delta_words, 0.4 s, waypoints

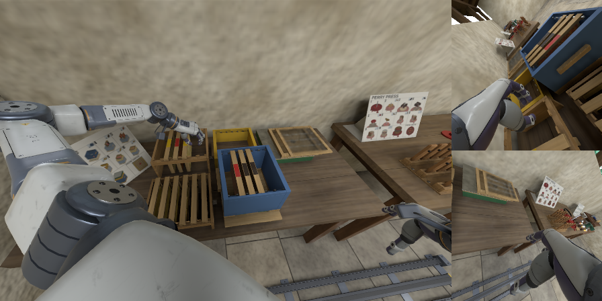R 445 438 130, 0 100 0, 58 0 81, 96, tips 15 -12 123, 24 106 124, 7 107 125, -10 40 66, -22 39 60. L -152 502 541, 7 98 16, -99 9 -12, 27, tips 15 -25 124, 24 -67 125, 6 -68 126, -10 -41 65, -22 -40 59. Base. Head 36 46. Camera 743, 0 72 70, 100 0 0

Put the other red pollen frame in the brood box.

R right 0t500501500i500500500m500500500r500500500l500500500 L left 113 down 43 away 81 tipaway 0 open 1t499500500m500500500r500501500l501501501 B500500500 E499500
